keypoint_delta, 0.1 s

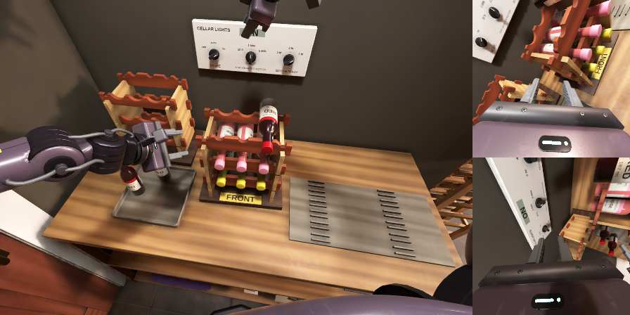R 28 207 587, -29 77 57, -15 55 -82, 26. L -152 435 411, 47 58 67, 23 65 -73, 47. Base. Head -12 50. Camera 728, 0 77 64, 100 0 0

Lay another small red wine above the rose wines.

R500500500 L469505529505510475500526486 B500500500 E501500
